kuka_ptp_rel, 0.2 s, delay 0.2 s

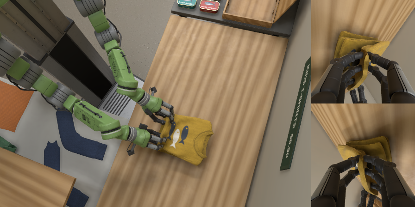R joints -1 -5 28 84 42 -81 -155, 620 -112 908, 60 31 -74, -80 13 -59, 1, tips 18 -10 144, 18 7 142, -18 8 143, -18 -10 145. L joints -32 5 13 90 131 86 39, 592 -10 909, 68 3 -73, 62 52 59, 3, tips 18 13 145, 18 -6 142, -18 -7 143, -18 13 146. Torso joints 763. Base. Camera 865 -171 2052, -30 15 -94, 81 56 -17

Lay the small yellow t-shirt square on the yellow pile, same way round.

R: PTP_REL {A1 -0.43, A2 -0.30, A3 -0.08, A4 0.34, A5 -1.46, A6 0.09, A7 -0.72}
R: GRIP(0.0)
L: PTP_REL {A1 -0.41, A2 0.06, A3 0.04, A4 -0.50, A5 -1.01, A6 0.53, A7 -1.64}
L: GRIP(0.0)
